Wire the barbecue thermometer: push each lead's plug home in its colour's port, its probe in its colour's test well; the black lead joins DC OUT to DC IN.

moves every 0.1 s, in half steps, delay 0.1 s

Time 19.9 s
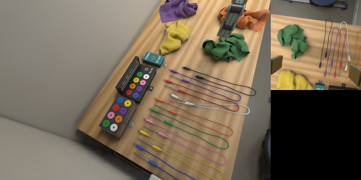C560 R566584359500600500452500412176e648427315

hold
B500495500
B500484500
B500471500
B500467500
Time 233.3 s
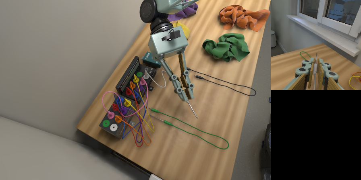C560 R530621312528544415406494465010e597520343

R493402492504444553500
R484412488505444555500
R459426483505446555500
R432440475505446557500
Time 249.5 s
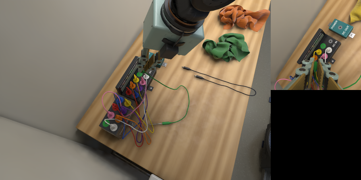C560 R494605334462591518592539498010e616453301

R485500553462530493500
R482500564453536492500
R482502571445542492500
R483508566441546491500
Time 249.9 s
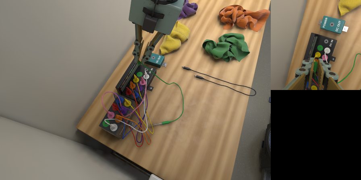C560 R491605346471596500590527465010e613462314

R487520552444544495500
R494550533453536496500
R499582517466526498500
R500606506483514499500
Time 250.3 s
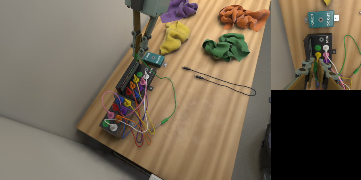C560 R488612356473593473576503435010e609480334

R501600502
R503572501
R504536501503502501500
R502512499
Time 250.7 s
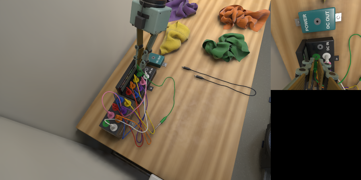C560 R488629356472591469574500432010e605492340

hold
hold
hold
R501506502
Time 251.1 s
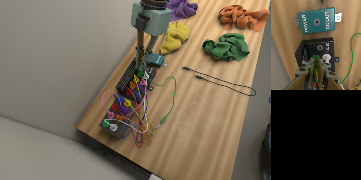C560 R488630356472591470573500432010e605492339

R503512501
R501518502
R500518500
R500514500
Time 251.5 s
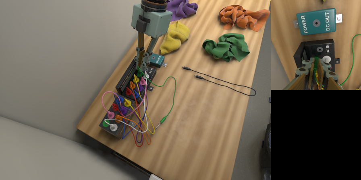C560 R489633356472591470573500432010e604494340

R500510500
hold
hold
hold
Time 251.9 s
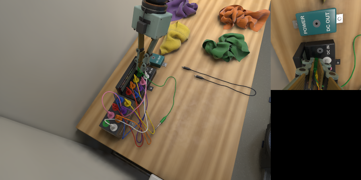C560 R488634356472591470573500432010e604495340

hold
R500510500
R500518500
R500524500
R502528499
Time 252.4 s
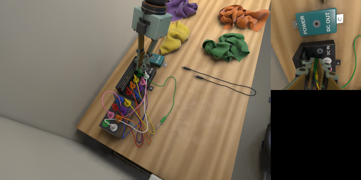C560 R488635356471591470573500432010e604495340

R502530499
R501528497
R501524497
hold
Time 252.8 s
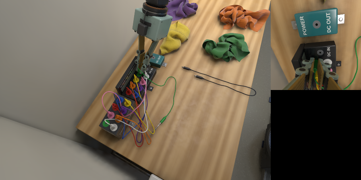C560 R488636356471591469573501432010e604496341

hold
hold
R502512499
R501502502503500497510
R501500502503500497506
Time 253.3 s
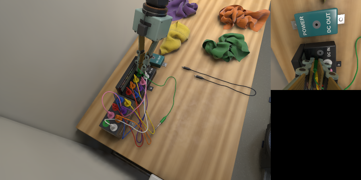C560 R488637356471591469573501432010e604496341

R500500500501500497500
R500500500
hold
hold
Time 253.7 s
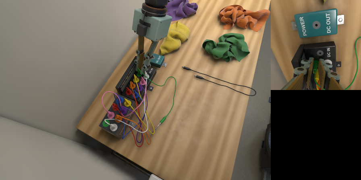C560 R489637357472591470573500432016e603497341

hold
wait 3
R503488503
R506472506
R515440514
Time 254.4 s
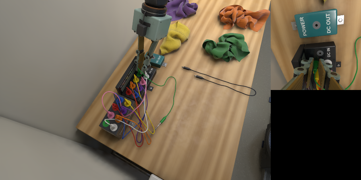C560 R489636357472591470573500432016e604496341

R521418519497504497500
R520420517484520484500
R513444508472538471500
R508474500465548463500
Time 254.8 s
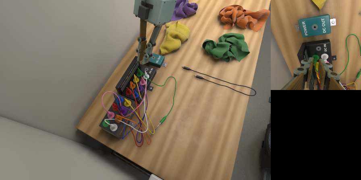C560 R492621360473591469568495427016e608487342

R509482489460552460504
R511490476458554461500
R518498459458554459500
R526498442458554461500
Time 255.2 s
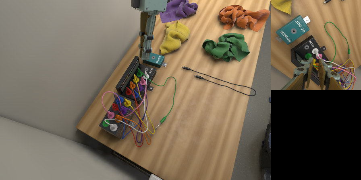C560 R494616358483587454531460414018e606497347

R529500432458554461500
R531498425458556461500
R532496423458556461500
R534498422458554459500
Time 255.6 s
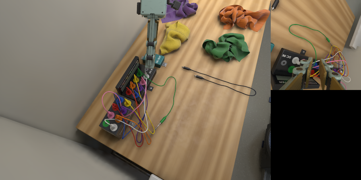C560 R500615344484576437482435426020e607497349

R533496425456554459500
R531498425458554461500
R531496425458554461500
R531496423458554459500
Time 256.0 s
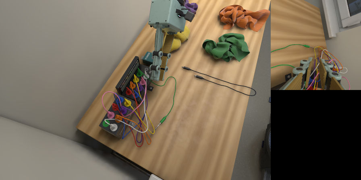C560 R507615328475561425439430463020e610490348

R529500426458554459500
R529506430460552460500
R526516435460552460500
R519528448460552458500
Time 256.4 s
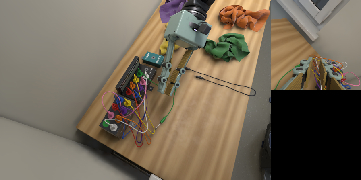C560 R513614313459548423416448513020e613481344

R513536462460552458500
R505548477460552460500
R498560488465550463500
R491578490478532476500
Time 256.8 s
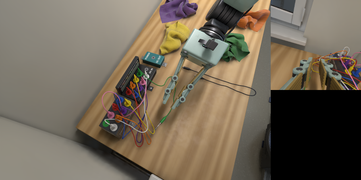C560 R516622304442541430420484557020e611481341

R488588487490514488500
R488576489
R493542492500502500500
R499514498
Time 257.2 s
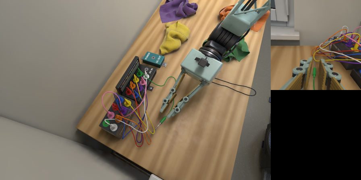C560 R513638302436540434428501570020e605493340

R500506500
hold
hold
R494506494502498499500
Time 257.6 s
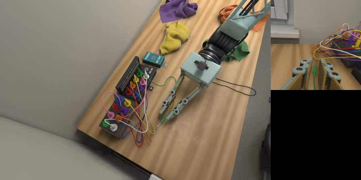C560 R513640302436540435429500570020e604495340

R488512489502496499500
R485520486
R488522489
R494522494
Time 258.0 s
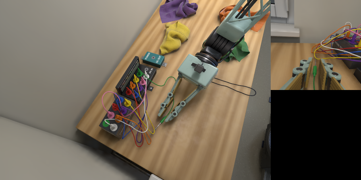C560 R511643300437541434427500569020e602497339

R497518499
R500508500
hold
hold
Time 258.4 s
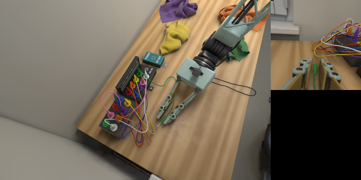C560 R510646299437541434428500569020e601501339

R500500500500500500480
hold
hold
hold
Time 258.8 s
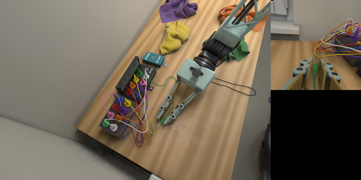C560 R510646299437541434428500569014e601501339

hold
hold
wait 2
R506498506
R516496518
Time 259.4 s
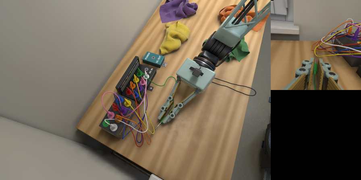C560 R511646299437541434428500569010e601501339

R531490532
R541488544
R547486550
R546488546499498498500
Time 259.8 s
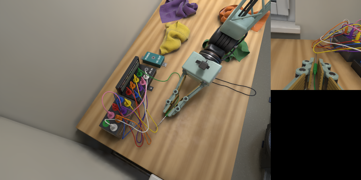C560 R517644306436541435428499570010e604498344

R536490535
R522492523
R510496512
hold
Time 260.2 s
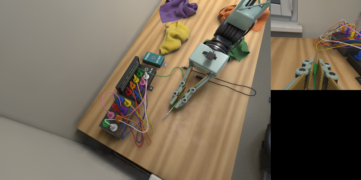C560 R524642313437541434428500569010e609495351

hold
hold
R500488500
R500470500
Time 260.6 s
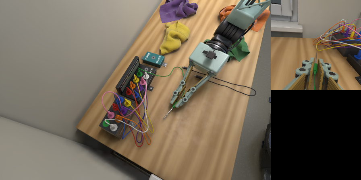C560 R524642313437541434428500569010e610495351

R500434500
R500404500503496503500
R500386500512486513500
R500386500522474524500
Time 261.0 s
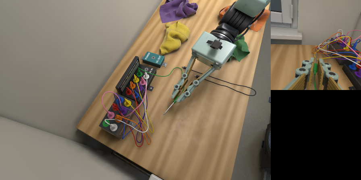C560 R524626313437541434427497568010e614484349

R500400500530462535500
R498414501536454541500
R494428500537450545500
R489436499538450547500
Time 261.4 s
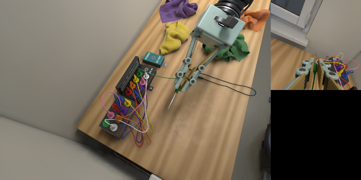C560 R524606313445543428417462541010e622468345

R475446495538450547500
R461456489538450547500
R443464484539450544500
R431470482537452545500
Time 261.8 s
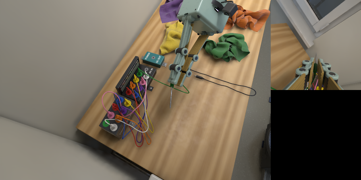C560 R518595312459549423429430494010e622465342

R423478480538452547500
R419484477536452549500
R418488478536452547500
R416492478536452547500
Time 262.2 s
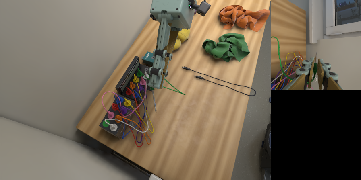C560 R502590308472559424466420451010e615470335

R415496476535452546500
R414498474535452546500
R413500475538450547500
R412500473537450545500
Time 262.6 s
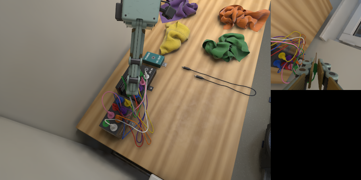C560 R484589303480570432514433427010e605481327

R412498473537450545500
R411498471537450545500
R418500473538448542500
R427502475540448540500
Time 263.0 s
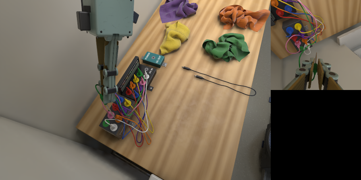C560 R466588298482582446560466428010e595496317

R445514479540448534500
R462532485537452526500
R479568492524470516500
R492592496508490506500
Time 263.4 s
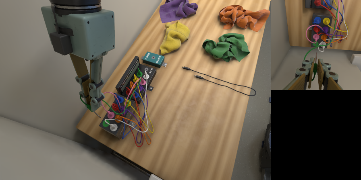C560 R456593294481591462588498452010e589508306

R498580501
R501548502
R503518501
hold
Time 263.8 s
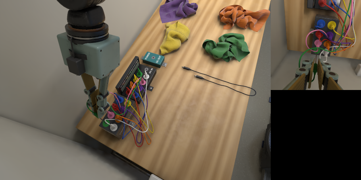C560 R456606295480591463588500453010e587513305

R501502497502500499500
hold
hold
hold
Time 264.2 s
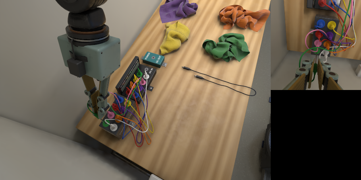C560 R456607294481591464588500453010e587512305

R500504500
R498510501502500499500
R498512501
R500512500
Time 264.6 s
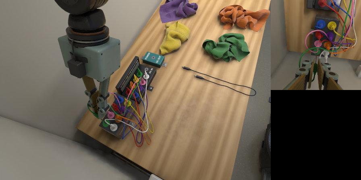C560 R455608294481591464588500453010e587512305

R502512499
R500512500
hold
hold
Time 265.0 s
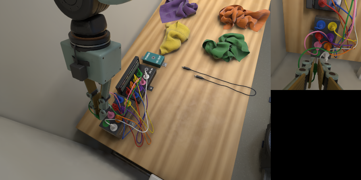C560 R456611294481591464588500453010e587513305

hold
hold
R500516500
R500530500500500500510
R500528500500500500507
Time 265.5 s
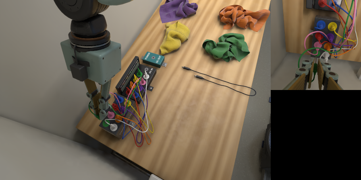C560 R456611294481592465588500453010e586514305

hold
hold
R500496500
R500482500
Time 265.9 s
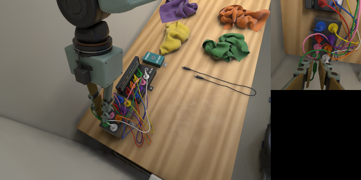C560 R456615294481591464588500453017e586515305

R500468500
R500472500
R500490500
hold
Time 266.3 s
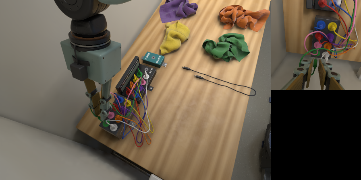C560 R456610294481592465588500453017e587513304

hold
hold
R500500500500500500483
hold
hold
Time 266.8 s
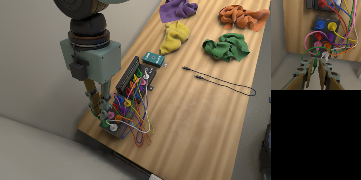C560 R456610294481592465588500453017e587513305

hold
hold
hold
R500504500
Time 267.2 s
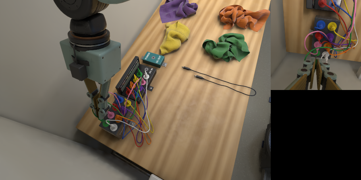C560 R456610294481592465588500453004e587513304

R500512500
R500526500
R500542500
R500554500
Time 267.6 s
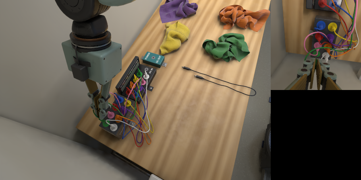C560 R456612294481591464588500453004e587514305

R500560500
R499566498
R499556498
R499546498
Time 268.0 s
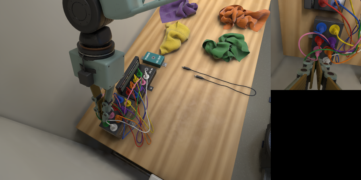C560 R456619295480591463588500453005e586518305

R499538498
R499530498
hold
hold
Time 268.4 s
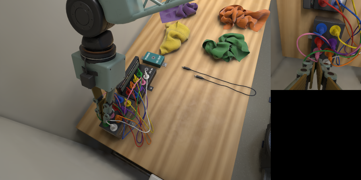C560 R456621294480591463588500453005e586519305

R500516500
R500504500503502497511
R500502500
hold
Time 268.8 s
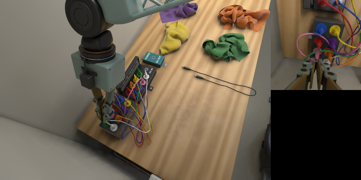C560 R456621294481591464588500453006e586518305

hold
hold
R500498500
hold
